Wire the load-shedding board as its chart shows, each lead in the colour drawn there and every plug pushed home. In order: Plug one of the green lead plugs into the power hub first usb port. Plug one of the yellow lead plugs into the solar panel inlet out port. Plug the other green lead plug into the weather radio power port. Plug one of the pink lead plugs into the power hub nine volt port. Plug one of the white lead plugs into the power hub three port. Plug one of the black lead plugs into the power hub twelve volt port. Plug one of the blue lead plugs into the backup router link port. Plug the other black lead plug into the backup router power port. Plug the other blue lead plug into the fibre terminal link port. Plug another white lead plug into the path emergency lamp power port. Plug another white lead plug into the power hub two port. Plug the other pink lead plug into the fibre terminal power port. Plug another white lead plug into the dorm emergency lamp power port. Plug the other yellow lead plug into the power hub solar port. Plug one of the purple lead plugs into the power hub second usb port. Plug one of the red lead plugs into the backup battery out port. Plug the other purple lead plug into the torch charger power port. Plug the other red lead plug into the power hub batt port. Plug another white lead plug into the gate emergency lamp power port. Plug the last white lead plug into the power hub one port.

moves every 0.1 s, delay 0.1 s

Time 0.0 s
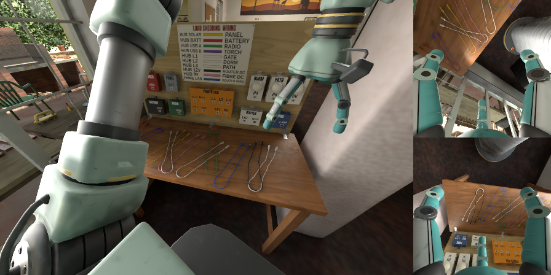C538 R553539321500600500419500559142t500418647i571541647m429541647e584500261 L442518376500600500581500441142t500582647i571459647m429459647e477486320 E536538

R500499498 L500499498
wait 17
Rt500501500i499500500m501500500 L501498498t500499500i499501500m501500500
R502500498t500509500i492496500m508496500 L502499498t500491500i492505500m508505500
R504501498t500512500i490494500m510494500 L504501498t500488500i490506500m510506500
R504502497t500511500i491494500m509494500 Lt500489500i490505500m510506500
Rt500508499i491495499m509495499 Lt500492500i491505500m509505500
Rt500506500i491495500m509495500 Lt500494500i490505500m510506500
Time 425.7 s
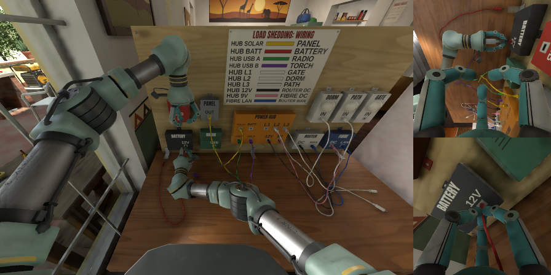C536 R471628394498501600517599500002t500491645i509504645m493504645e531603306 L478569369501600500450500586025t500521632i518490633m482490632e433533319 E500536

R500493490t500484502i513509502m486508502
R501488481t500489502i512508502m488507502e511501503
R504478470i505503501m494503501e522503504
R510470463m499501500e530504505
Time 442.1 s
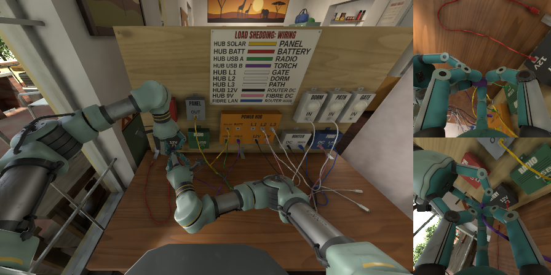C536 R468596352463492593513598514001t500491645i508505645m494504644e558599312 L464596358507600502423504563019t500517632i514497630m482489634e407551314 E500536

Rt500509496i488493493m510494494 Lt500508501i506493501m496498499
Lt500505501i505494502m499500500
Rt500509495 Li502496501
Rt500510495m511493493 Li501498501
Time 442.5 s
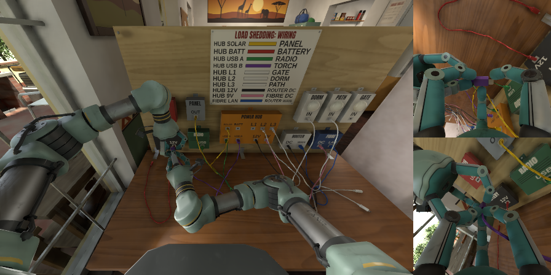C536 R468596352463492593513598514001t500491646i508505645m493504645e558599312 L464596358507600502423504563032t500525633i520490632m478487633e407551314 E500536

Lt500499500m501501500
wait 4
L502499499
hold
hold
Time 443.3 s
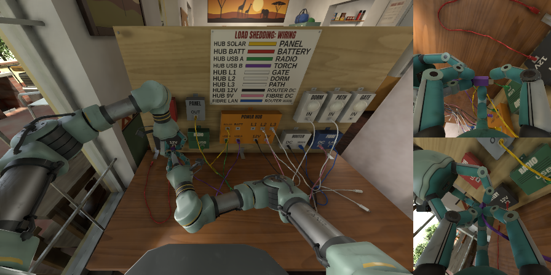C536 R468596352463492593513598514001t500492646i508505645m494504645e558599312 L465596358507600502423504563031t500524633i521489632m479488633e407551314 E500536

Li500499500
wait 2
L497493503
L494487507
L492474508
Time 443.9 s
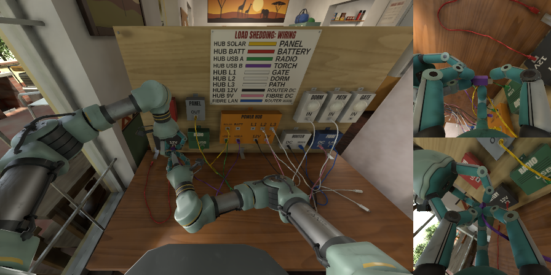C536 R468596352463492593513598514001t500492646i508505645m493504645e558599312 L464595359507600501423504563032t500524633i521488632m479488633e407551314 E500536

L494463506500501500500
L502451505500505501500
L513443505500510502500
L525440505500515503500
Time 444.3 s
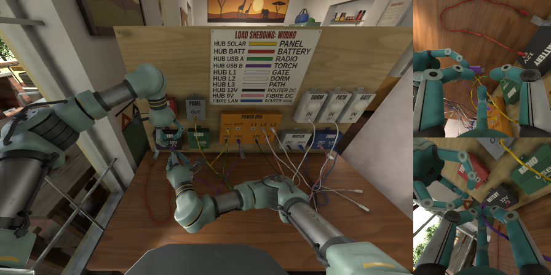C536 R468596352463492593513598514001t500492646i508505645m493504645e558599312 L463583362507600501425504565032t500524633i521488632m479488633e409543314 E500536

L532442505500518504500
L535446505500519504500
L533451504500518504500
L527461503501515503500
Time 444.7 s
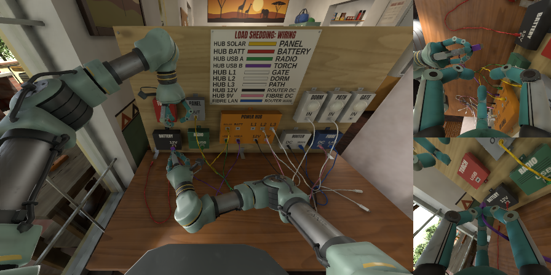C536 R468596352463492593513598514001t500492646i508505645m493504645e558599312 L474562364502600499442502581032t500524633i521488632m479488633e427526316 E500536

L519471501501511502500
L511483500
L505491499
L502497499500501500500
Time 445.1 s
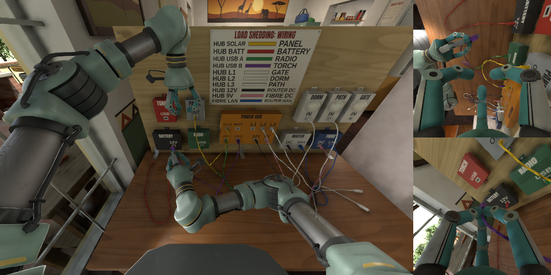C536 R468596352463492593513598514001t500492646i508505645m493504645e558599312 L479554365500600500450500587032t500524633i521488632m479488633e436521315 E500536

hold
hold
hold
B500504500
B500515500
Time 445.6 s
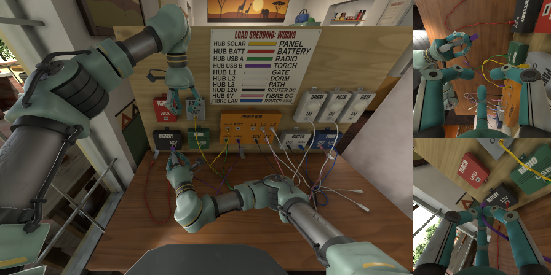C536 R468596352463492593513598514001t500492646i508505645m493504645e557599312 L479554365500600500450500587032t500524633i521488632m479488633e435521315 E500536

B500528501
L492499498 B500535501
B500532501
R498499499 B500520501
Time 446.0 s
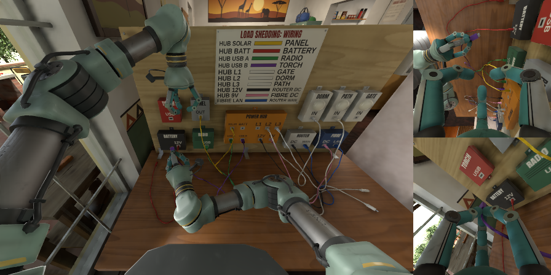C536 R467595352463492593513598514001t500492646i508505645m493504645e556599312 L478554365500600500450500587032t500524633i521488632m479488633e434521315 E500536

hold
hold
hold
hold
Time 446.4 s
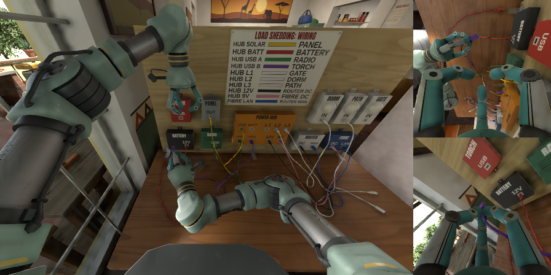C536 R470596352464492593513598514001t500492646i508505645m493504645e561599312 L481554365500600500450500587032t500524633i521488632m479488633e439520315 E500536

hold
hold
hold
hold
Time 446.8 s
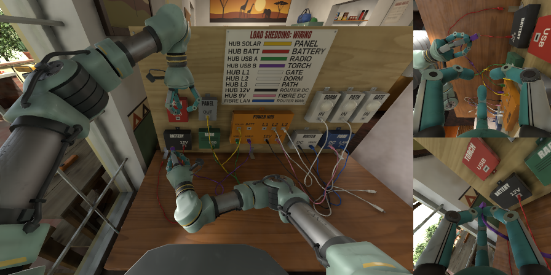C536 R468596352463492593513598514001t500492646i508505645m493504645e558599312 L479554365500600500450500587032t500524633i521488632m479488633e436520315 E500536

hold
hold
hold
hold
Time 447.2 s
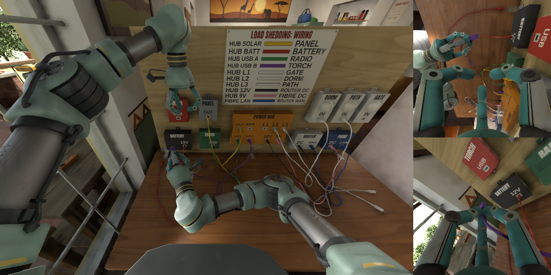C536 R468596352463492593513598514001t500492646i508505645m493504645e558599312 L479554365500600500450500587032t500524633i521488632m479488633e435520315 E500536

R498494507499504500500
R496489517499509501500
R494482531498515502500
R492478540497520503500
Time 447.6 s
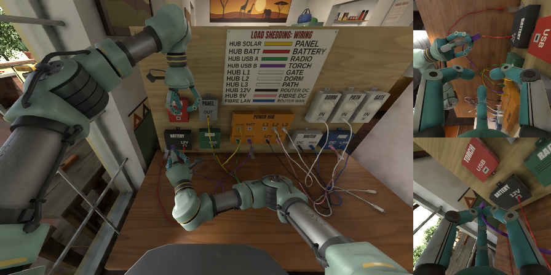C536 R468594356469492595513598512001t500492646i508505645m493504645e553599312 L479554365500600500450500587032t500524633i521488632m479488633e436520315 E500536

R491475547497523503500
R491475549497523503500t500511494i485491491m513492492
R493479548497519502500t500513493i484490489m515491490
R495483544497515502500t500514491i482489487m517490488e464473504
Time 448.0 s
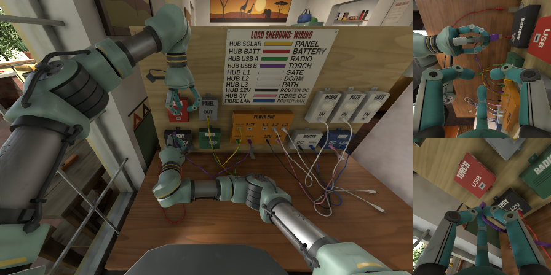C536 R465586372495495600512599506001t500491646i508505645m494504645e536596311 L479554365500600500450500587032t500524633i521488632m479488633e436520315 E500536

R498489537e477476505
R500493529e488479506
R502497518500501500500t500514492
Rt500512494i485491490m514492491
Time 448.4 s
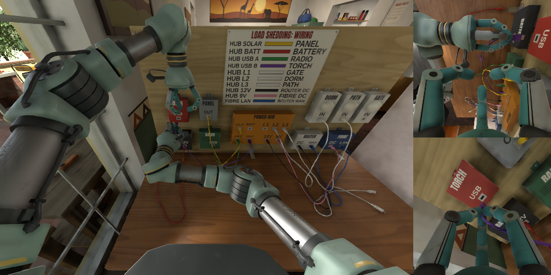C536 R465583384505497600512599502001t500491645i508505645m494504645e531590312 L479554365500600500450500587032t500524633i521488632m479488633e436520315 E500536

R501498501t500510495i487493492m511494493
hold
hold
hold
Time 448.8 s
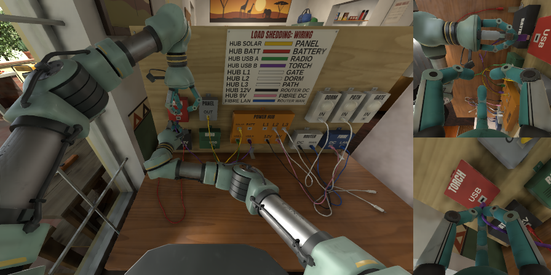C536 R464583386505497600512599502001t500491646i508505645m494504645e530588313 L479554365500600500450500587032t500524633i521488632m479488633e436520315 E500536

hold
hold
R501499505502501501500
R502500510504501501500
